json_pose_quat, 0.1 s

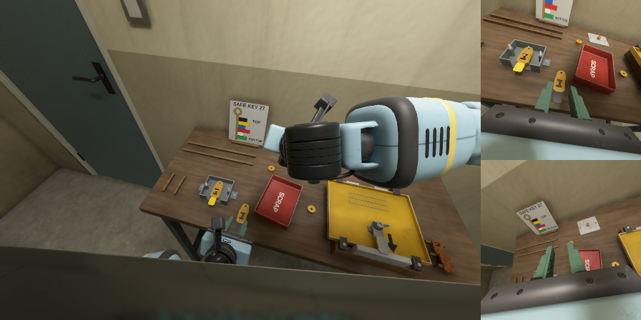R 461 -78 1102, 76 0 -65, -16 -97 -19, 26. L 332 30 904, 82 -18 -54, -22 -98 -1, 31. Base. Camera 116 6 1421, 66 5 -75, 7 -100 0
{"right": {"position": [0.461, -0.078, 1.102], "rotation": [0.053, -0.901, 0.114, -0.416], "gripper": 0.026}, "left": {"position": [0.332, 0.030, 0.904], "rotation": [0.050, 0.873, -0.100, 0.475], "gripper": 0.031}, "base": [0.000, 0.000, 0.000]}

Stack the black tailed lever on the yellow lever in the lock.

{"right": {"position": [0.461, -0.078, 1.101]}, "left": {"position": [0.337, 0.028, 0.886]}}
